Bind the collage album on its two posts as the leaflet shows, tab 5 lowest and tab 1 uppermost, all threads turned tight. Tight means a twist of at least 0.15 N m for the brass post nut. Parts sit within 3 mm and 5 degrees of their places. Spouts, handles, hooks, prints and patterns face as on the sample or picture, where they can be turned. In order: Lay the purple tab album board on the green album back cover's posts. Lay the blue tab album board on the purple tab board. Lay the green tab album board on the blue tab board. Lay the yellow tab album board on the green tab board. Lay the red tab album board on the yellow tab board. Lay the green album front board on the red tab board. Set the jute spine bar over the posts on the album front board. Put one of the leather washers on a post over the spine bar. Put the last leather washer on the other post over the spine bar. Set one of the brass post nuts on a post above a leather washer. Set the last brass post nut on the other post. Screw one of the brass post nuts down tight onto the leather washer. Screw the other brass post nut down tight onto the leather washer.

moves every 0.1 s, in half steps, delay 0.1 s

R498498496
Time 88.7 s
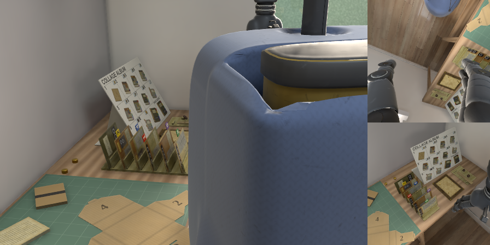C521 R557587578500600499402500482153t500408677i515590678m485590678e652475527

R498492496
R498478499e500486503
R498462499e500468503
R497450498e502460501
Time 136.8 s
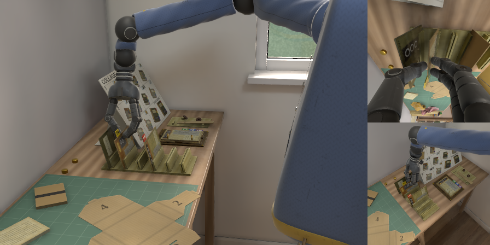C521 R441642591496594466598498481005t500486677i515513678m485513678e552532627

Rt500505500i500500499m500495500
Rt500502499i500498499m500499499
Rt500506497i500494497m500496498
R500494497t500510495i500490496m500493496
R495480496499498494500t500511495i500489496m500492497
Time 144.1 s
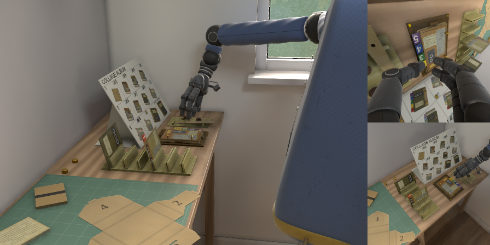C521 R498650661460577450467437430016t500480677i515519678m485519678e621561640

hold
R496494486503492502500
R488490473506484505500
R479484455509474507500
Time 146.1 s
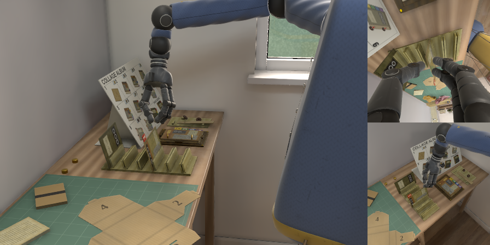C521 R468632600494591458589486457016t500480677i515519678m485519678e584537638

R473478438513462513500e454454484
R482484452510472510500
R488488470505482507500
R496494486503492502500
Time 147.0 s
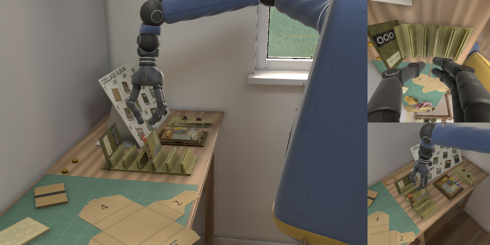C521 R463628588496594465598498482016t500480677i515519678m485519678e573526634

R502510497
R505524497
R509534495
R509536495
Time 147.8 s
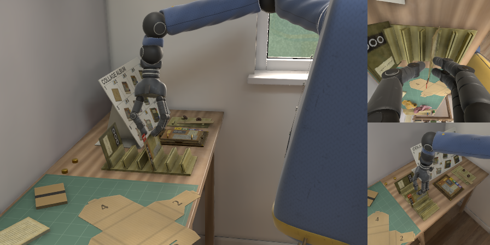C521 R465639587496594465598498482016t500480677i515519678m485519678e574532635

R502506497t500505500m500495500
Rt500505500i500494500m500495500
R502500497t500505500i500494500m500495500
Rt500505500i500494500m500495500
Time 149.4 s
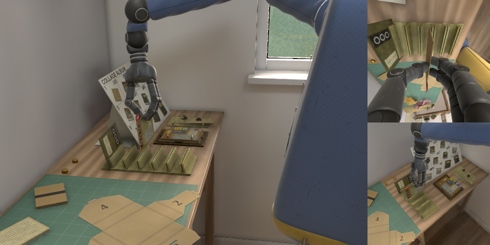C521 R461622588510592462597482482000t500490676i515509678m485509678e561518628

R506448541482522484500e484466482
R525490558476532481500e505514507
R536522567472538480500e515532517
R542538566469540481500e527552527
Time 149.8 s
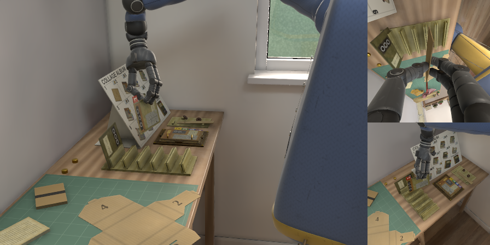C521 R463614598513584448588466468000t500490676i515509678m485509678e559507624

R543540565471542482500e529568531
R544538563471542482500
R544536563471540482500
R544538563471540482500e533558523
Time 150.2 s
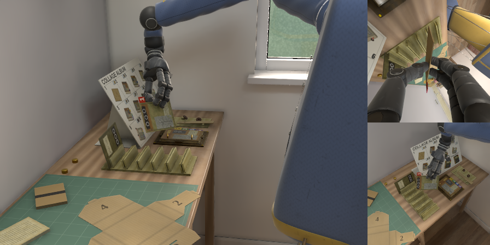C521 R472623612504568427569446453000t500490676i515509678m485509678e567519631

R543540562472540483500e535560523
R546538562472540483500e535570520
R546538562470542484500e546574519
R546538562470542484500e553574517
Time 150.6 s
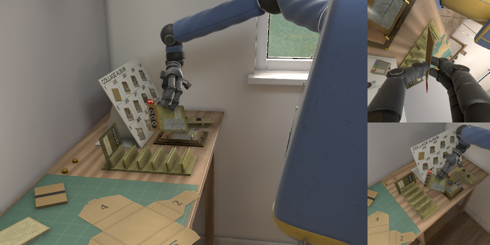C521 R481631627487551415545427449000t500490676i515509678m485509678e577533636

R546538562471542482500
R545538559472542483500
R545538559472542483500e574588510
R540532552474536484500e570572502
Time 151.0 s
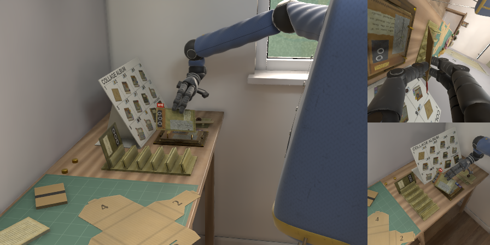C521 R490640642466536413518412457000t500490676i515509678m485509678e592550640

R533524542479530488500e552564498
R521520525486522492500e532554498
R513516513492514497500
R505514504m500491496
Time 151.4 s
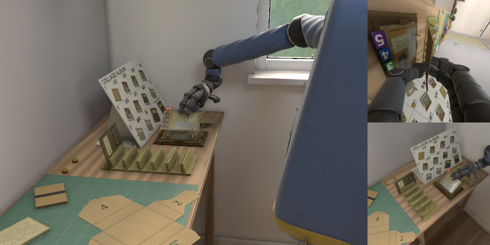C521 R496646650452527417502405468000t500490676i515509678m485509678e606564640

R501512498500502500500
R499506494
hold
hold
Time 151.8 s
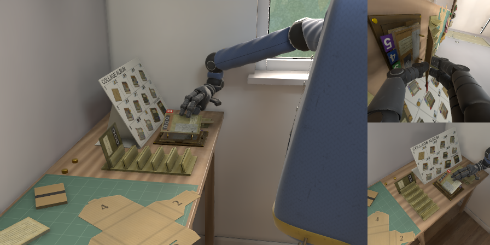C521 R496648651450527417502405468000t500490676i515509678m485509678e607567640

R501502496500502497500
R501508496498504496500
R501508496500504497500
R501506496
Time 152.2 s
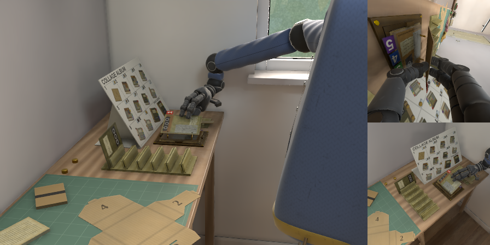C521 R496650651449527418499405469000t500490676i515509678m485509678e607568640

R501504496500502500500
R499504494
R501506496502502497500
R501506496507502495500
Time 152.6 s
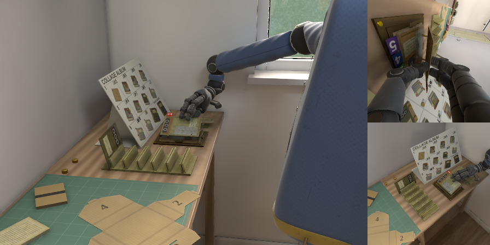C521 R496652651449528419498405469000t500490676i515509678m485509678e608570639

R501504496508502493500
R501502496507502495500
hold
R501498496501500498500
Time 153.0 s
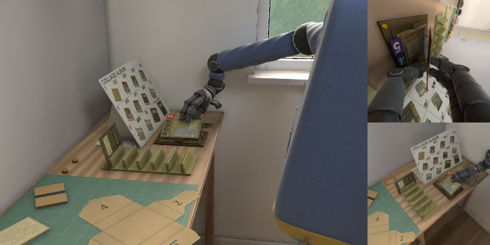C521 R496653652449533421494407464000t500490676i515509678m485509678e611571639

hold
hold
R499496494505500497500
R499496494511502493500
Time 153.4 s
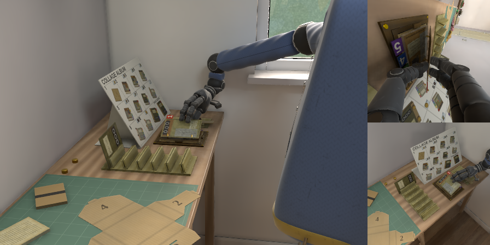C521 R496654652449534421493407464000t500490676i515509678m485509678e611571639

R501498493519504489500
R502500494524504486500
R501500496526504483500
R498502496528504481500
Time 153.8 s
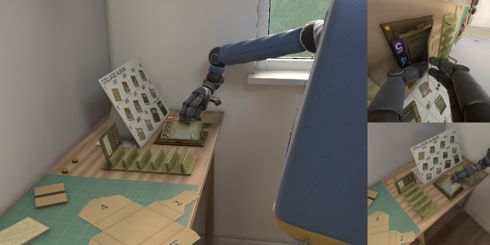C521 R496655651451550428485414451000t500489676i515509678m485509678e617569639

R498504496528506481500
R500504497525506481500
R501502498518504486500
R501502498512502492500t500509496i500494498m500494498
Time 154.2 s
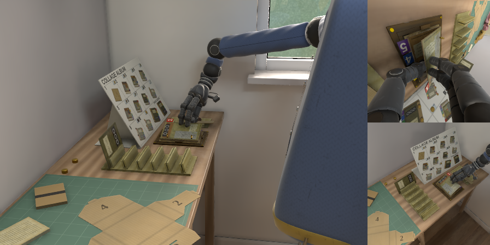C521 R495656651457568441472428437000t500487677i515509678m485509677e622565639

Rt500504498i500498499m500498499
R500500500502500497500t500500499i500501500m500501500
R500498500t500499499i500502500m500502500
R500496500t500498499i500503500m500504500
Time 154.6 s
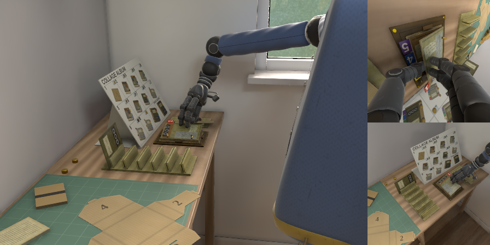C521 R495657652458571443470430435003t500485678i515510678m485510677e622564640

R503494505504500498500t500498499i500505500m500505500
R504494511508500496500t500495499i500508500m500508500
R503492515509502495500m500506501
R504488518508502496500t500497500i500504500
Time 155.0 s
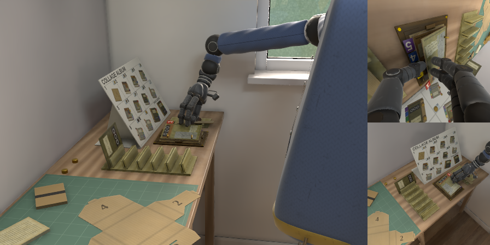C521 R496657654460574446468434432013t500481676i515516678m485516677e621563640

R505474522504500498500t500500501
R506464525t500501500
R505466522
R504472514
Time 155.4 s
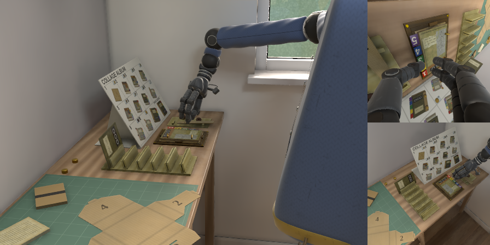C521 R497652660460576448467436431016t500480677i515519678m485518678e620561640

R503482505
hold
R500496497
hold
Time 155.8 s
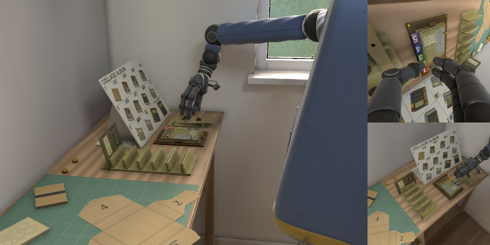C521 R498649662461576448467436431016t500480676i515519678m485518678e619559640

hold
hold
R492486488503494502500
R482472481505488504500
R466454468508480506500
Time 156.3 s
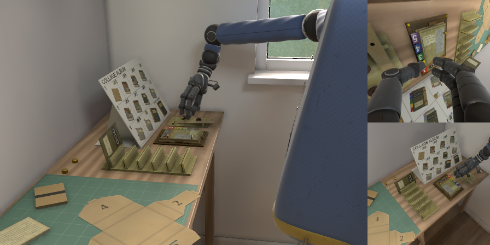C521 R497649661461576448469436430016t500480676i515519678m485518678e619559640

R457440458511472509500
R450430450513466510500
R448426446513464510500e436458503
R445424447511464512500
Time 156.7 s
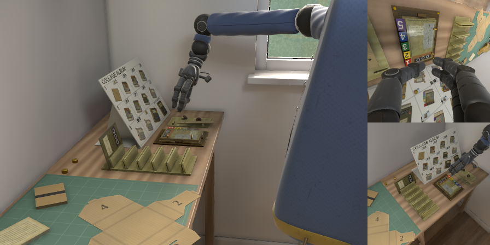C521 R488637653466578447487440421016t500480676i515519678m485518678e611554641

R446424449511464512500
R447424448513464510500
R445424447513464510500
R445428444511464512500e426434487
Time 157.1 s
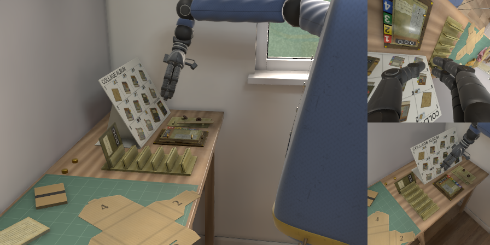C521 R476621642474580446515448416016t500480676i515519678m485518678e598544640

R445434444511464512500e428408481
R441436443513462513500e423402475
R436442439514458514500e419400467
R433456434516456515500e415398459
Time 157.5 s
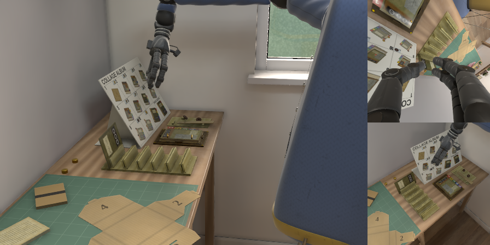C521 R464607630482583447543458420016t500480676i515519678m485518678e584526636

R431468433517456514500e412422456
R431488433517454514500e411458460
R431508433516454515500e416478464
R434528435516456515500e419490467
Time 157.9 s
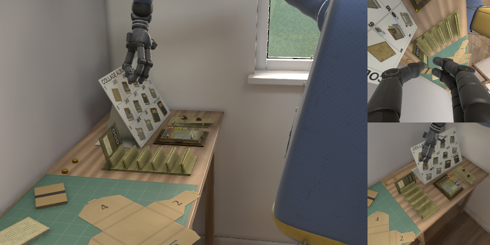C521 R449601616490588453572474436016t500480676i515519678m485518678e566508627

R437544437514458514500e424510470
R442558441513462513500e426526474
R448566446513466513500
R455568454511470512500
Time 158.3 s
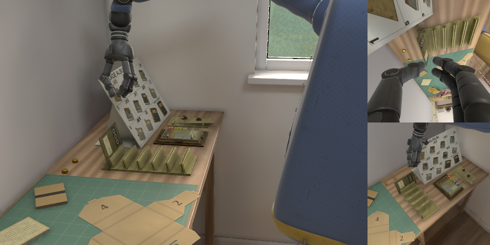C521 R435611603496591460591488462016t500480676i515519678m485518678e549508620

R464566461510476510500
R474550472507484508500
R484532482505490507500
R493512489
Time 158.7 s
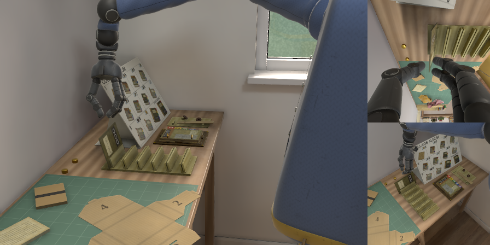C521 R427625595497594465598496479016t500480676i515519678m485518678e539513616

R501502496502498501500
hold
hold
R502510497
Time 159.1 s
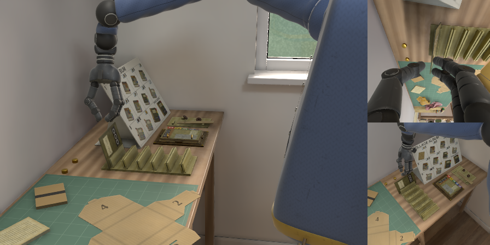C521 R426627594496594466598498482016t500480676i515519678m485518678e538514616

R507522498
R508534499
R510538497498500499500
R511536496
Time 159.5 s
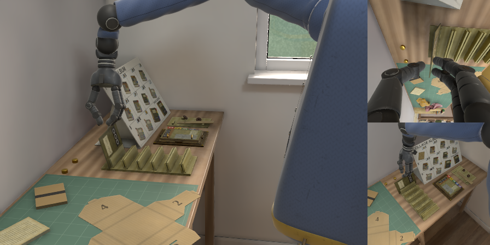C521 R427632594496594466598498482016t500480676i515519678m485518678e538517617

R509528495
R507520495
R505512497t500504500i500496500m500495500
R504506498
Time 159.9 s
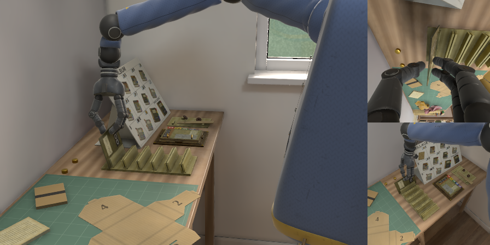C521 R428640594497594465598497482016t500480676i515519678m485518678e538521618

Rt500504500i500496500m500495500
R502500497t500504500i500495500m500494500
Rt500504500i500495500m500495500
Rt500504500i500495500m500494500
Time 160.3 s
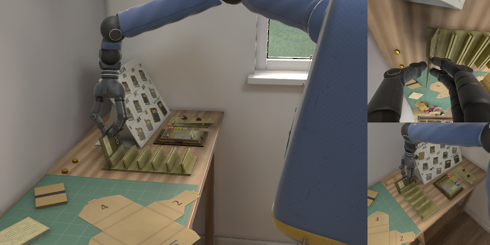C521 R429641594497594465598497482007t500485676i515514678m485513678e538522618

Rt500504500i500499500
Rt500503499i500497499m500497499
Rt500507496i500494497m500494497
R500496497501500498500t500511494i500491496m500491495
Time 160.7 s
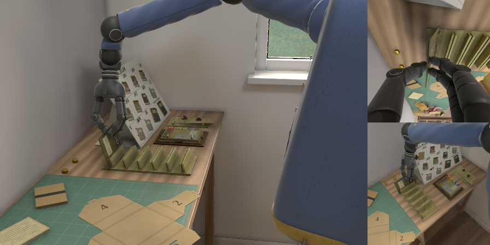C521 R429641594497594465598497482001t500487677i515512678m485509679e538522618

R496482499499502494500
R491464498499500489500i500491496m500491496
R486444499498500480500t500510496i500491497
R480428499496500473500
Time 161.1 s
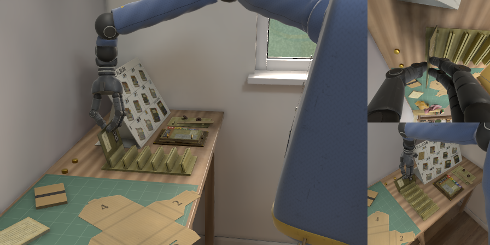C521 R428636594503594465598490482000t500489676i515511677m485509678e534520615

R499428507490506474500i500492497
R542440521483520479500e481480479
R581452539478528483500e535478520
R598460544475532483500e557486538
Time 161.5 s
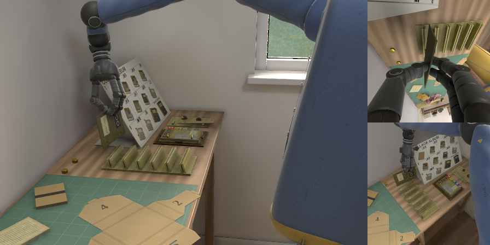C521 R432623598514588455592472474000t500489675i515511678m485509678e525513606

R597464541475532483500e566492542
R594468539474532484500e572498544
R593468538474534484500e579500545
R596472540472534483500e580508543
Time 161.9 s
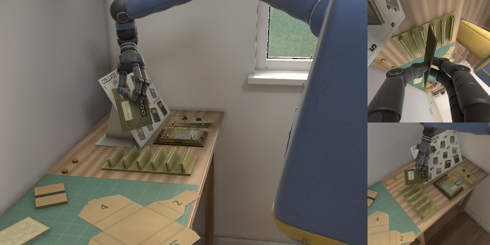C521 R453615608510577437580456460000t500489675i515510678m485509678e543509617

R596480546472534483500e579520542
R593494551471538482500e582530542
R586510553469540481500e579544539
R577526554468540482500e574562536
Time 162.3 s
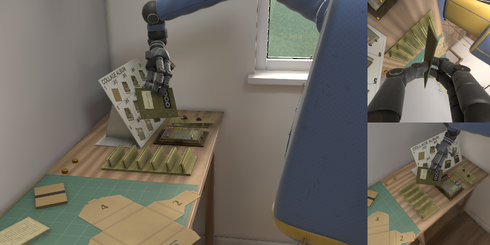C521 R473612619499561421560437451000t500489675i515510678m485509678e565513629

R566540555468540482500e568578533
R558552559470540484500
R548562559472538483500
R539570554472536483500e551596520
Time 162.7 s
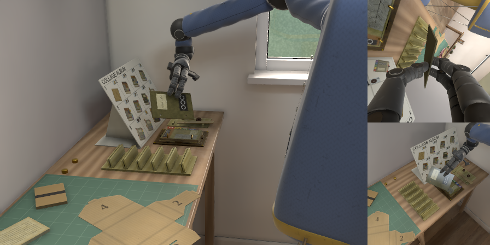C521 R486622632480543412535419453000t500489675i515510678m485509678e584530637

R531568548474534484500e559594516
R532562543477532487500e561592507
R528556542480530489500e556588504
R526552538482528491500e547584499
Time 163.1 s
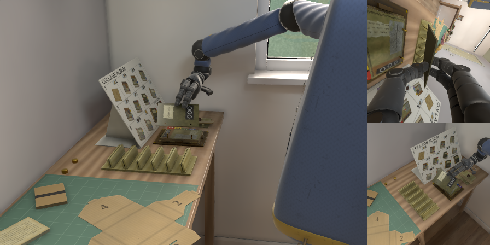C521 R492637644463529412514408463000t500489675i515510678m485509678e598549640

R522546533485526490500
R515534522488520493500
R507524511
R503516502498504499500
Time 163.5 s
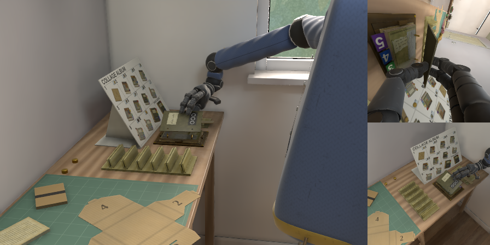C521 R496646651451523416503404472000t500489675i515510678m485509678e607564640

R500510497
R501506496500502500500
R501502496
hold
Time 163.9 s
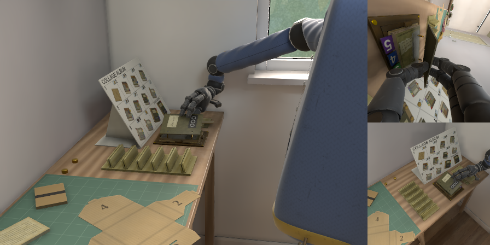C521 R496649651450523416502404473000t500489675i515510678m485509678e607567640

hold
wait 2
R499496494
R499494494
hold
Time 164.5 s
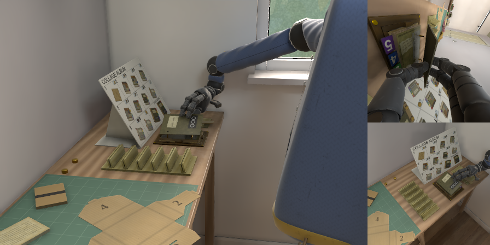C521 R496649651450523416502404473000t500489675i515510678m485509678e607567640

hold
R500498497499500502500
R500502497498500503500t500508497i500491496m500490496
R501504498496498505500
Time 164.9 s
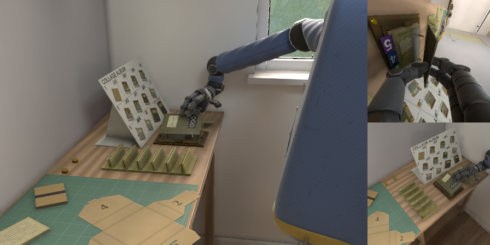C521 R496649651450522416503404473000t500489675i515510678m485509678e607568640

R501506498496498505500
R498506499498500506500
R501506498
R502506497500500500500
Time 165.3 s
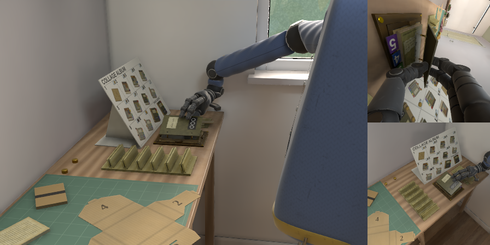C521 R496651652450518415507403475000t500489676i515510678m485509678e604569639

R501506496502502497500
R501506496507502495500
R502504497508502493500
R501502496507502495500
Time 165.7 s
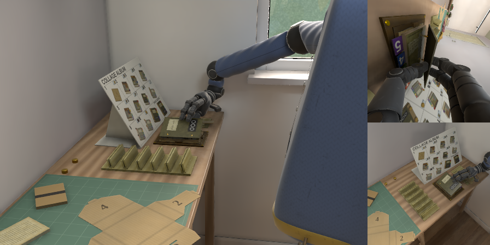C521 R496653652450522416504404473000t500489676i515510678m485509678e605570639

R501502496505502497500
hold
hold
hold
R501496496504502498500
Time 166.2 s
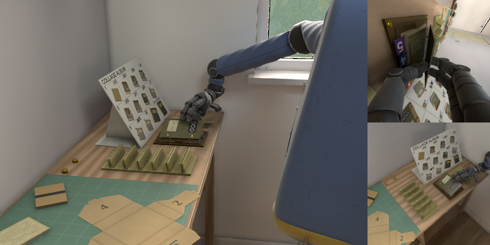C521 R496654652449525418502405470000t500489676i515510678m485508678e607570639

R501496496511502493500
R501496496517504488500
R501498496524506486500
R501500496529506482500
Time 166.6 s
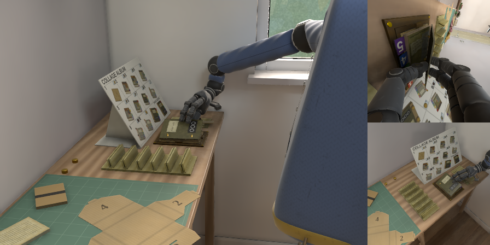C521 R496654652449534421497407463000t500489676i515510678m485508678e611568640

R500498497531506481500
R498498496528506481500
R501502496525506481500
R500500497520504488500
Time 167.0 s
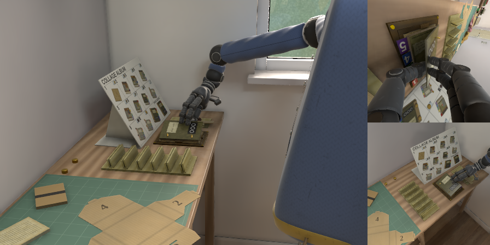C521 R496656652452556432483418445000t500487677i515510677m485508678e620564640

R501498498513502493500t500509497i500494498m500493497
R501498498507502495500t500503498i500498499m500498499
Rt500500499i500501500m500501500
R503498500t500499499i500502500m500502500
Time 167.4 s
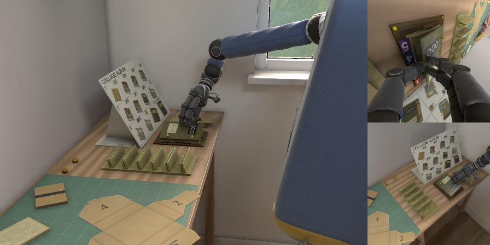C521 R496657652455566440476426437001t500486677i515510677m485509678e623562640

R503498502t500498499i500503500m500503500
R504496508505500497500t500497500i500504500m500504500
R503492512509502495500t500495500i500507500m500508500
R503486515513502493500t500495500i500505501
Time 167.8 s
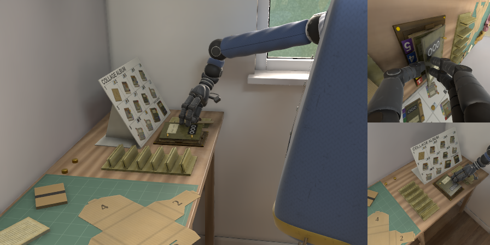C521 R496657653455567441475427436008t500483677i515513677m485512678e622562640

R503476515517502491500t500498500m500505500
R502460514523504487500
R502448514528504484500t500501500
R504444514529504482500
